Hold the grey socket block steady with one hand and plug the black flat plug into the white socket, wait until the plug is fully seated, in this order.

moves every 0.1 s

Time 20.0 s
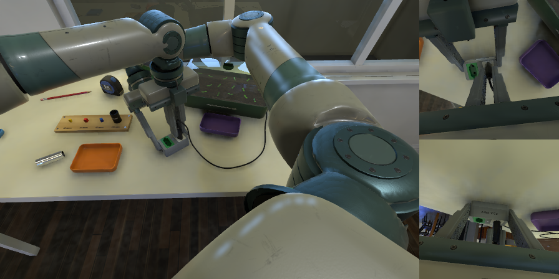C551 R473620345544568441580500560079e527559382 L478611347500600500580500560013e417537288

L500509500
L500513500
L500514500
L500513500
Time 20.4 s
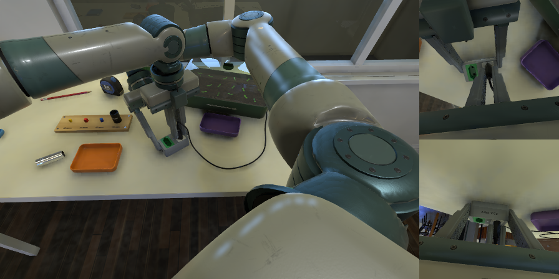C551 R473620346544568441580500560079e527559382 L478613348500600500580500560013e417539288

L500513500
hold
hold
hold
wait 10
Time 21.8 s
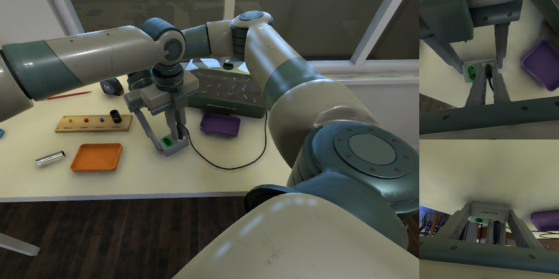C551 R473620346544568441580500560079e527559382 L478614348500600500580500560013e417540289

L500505500e502499501
L500502500501500500515e500499500
L500502500501500500510
R500499499 L501499499
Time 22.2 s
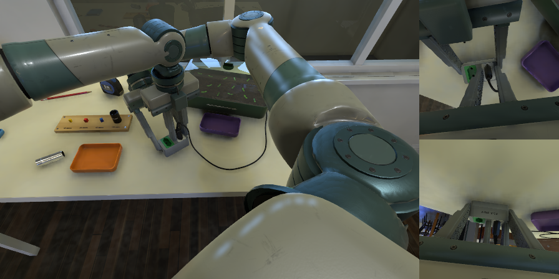C551 R473620345544568441580500560079e527559382 L478615348500600500580500560023e417539288

hold
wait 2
L500498498
L500492498
R500499499500500500521 L500484498500500500517
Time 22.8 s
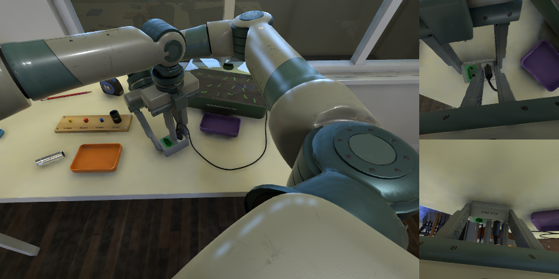C551 R473620345544568441580500560079e528559382 L478614347500600500580499560023e417539288

L500470499
R500498499 L499458498
R497492502 L497446496
R494484507 L494439492e498465492
